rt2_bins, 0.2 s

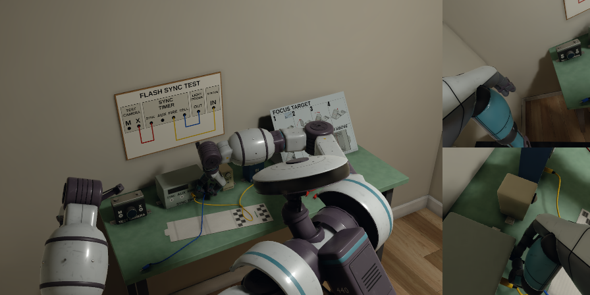R 783 -207 36, 43 37 -82, -30 -80 -52, 0, tips 25 43 133, 28 68 136, 9 56 78. L 591 425 325, 0 0 -100, -100 0 0, 119, tips 22 14 152, 30 -130 154, 6 -130 154. Base. Camera -387 816 1162, 62 -61 -50, -72 -69 -6

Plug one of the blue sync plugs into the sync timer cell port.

0 126 129 128 128 128 128 255 125 115 135 126 140 136 128 128 128 128 128 128 128 128 128 0 128 128 128 128 128 128 128 128 128 128 128 128
